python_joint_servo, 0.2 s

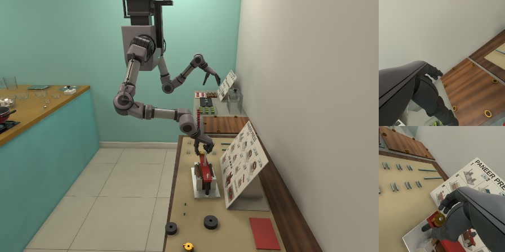R joints -18 45 103 61 -48 -29, 385 -431 137, 0 1 -100, 86 51 0, 44, tips 15 17 125, 23 76 125, 5 76 125, -11 40 66, -27 38 59. L joints 7 3 131 3 -101 2, 450 280 335, 0 0 -100, -100 0 0, 96, tips 15 12 123, 26 -105 124, 5 -106 125, -16 -106 122, -40 -102 103. Torso joints 683. Base. Camera 364 -1521 788, -4 91 -41, 100 5 0
right.servo_j([-0.314, 0.794, 1.804, 1.056, -0.834, -0.499])
right.gripper.move(0.044)
right.move_thumb(0.015, 0.017, 0.125)
right.move_index(0.023, 0.076, 0.125)
right.move_middle(0.005, 0.076, 0.125)
right.move_ring(-0.011, 0.040, 0.066)
right.move_little(-0.027, 0.038, 0.059)
left.servo_j([0.131, 0.057, 2.282, 0.051, -1.766, 0.038])
left.gripper.move(0.096)
left.move_thumb(0.015, 0.012, 0.123)
left.move_index(0.026, -0.105, 0.124)
left.move_middle(0.005, -0.106, 0.125)
left.move_ring(-0.016, -0.106, 0.122)
left.move_little(-0.040, -0.102, 0.103)
torso.move(0.683)
base.move(0.000, 0.000, 0.000)

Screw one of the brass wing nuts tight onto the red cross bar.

right.servo_j([-0.314, 0.793, 1.805, 1.055, -0.834, -0.498])
right.gripper.move(0.034)
right.move_thumb(0.015, 0.024, 0.125)
right.move_index(0.023, 0.070, 0.125)
right.move_middle(0.005, 0.070, 0.126)
right.move_ring(-0.012, 0.041, 0.065)
